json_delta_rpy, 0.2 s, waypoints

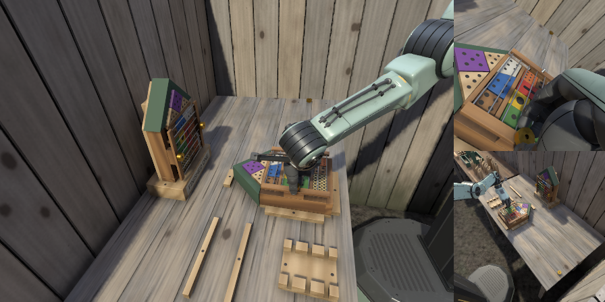R 620 209 111, -1 -1 -100, -22 -97 1, 19, tips 20 36 149, 31 74 150, 8 74 149, -13 52 67. Base. Camera 698 751 637, 15 -79 -59, -99 -11 -10

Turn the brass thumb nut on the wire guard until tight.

{"arm": {"position": {"x": -0.6, "y": -0.6, "z": 2.9}, "rotation": {"roll": 0.0, "pitch": 0.0, "yaw": 0.5}, "thumb": {"thumb_x": 0.0, "thumb_y": 0.0, "thumb_z": -1.0}, "index": {"index_x": -0.1, "index_y": 0.8, "index_z": -0.3}, "middle": {"middle_x": 0.0, "middle_y": 0.7, "middle_z": -0.3}, "ring": {"ring_x": 0.0, "ring_y": 0.1, "ring_z": 0.0}}}
